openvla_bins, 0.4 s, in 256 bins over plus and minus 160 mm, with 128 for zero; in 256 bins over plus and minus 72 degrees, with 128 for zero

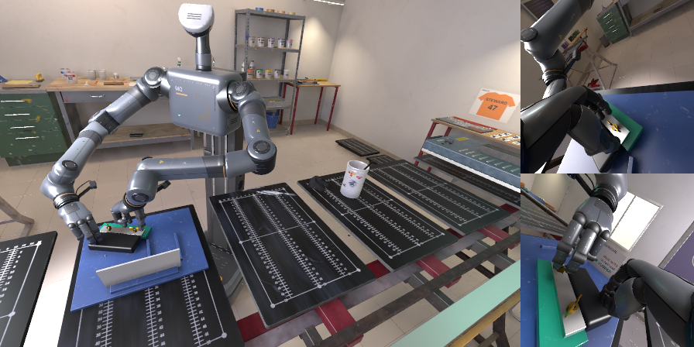R -526 210 772, 29 91 28, 65 2 -76, 0, tips 16 44 120, 24 54 126, 6 50 123, -14 43 55. L -429 172 817, -6 86 50, 92 25 -32, 44, tips 17 -17 124, 26 -77 125, 6 -77 125, -13 -40 66. Base. Camera 648, 8 -86 -50

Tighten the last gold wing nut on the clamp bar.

128 128 128 128 128 128 0 128 127 128 128 128 128 128 128 129 128 127 130 128 127 128 133 69 93 117 128 128 128 128 128 128 128 128 128 128 128 128 128 128 128
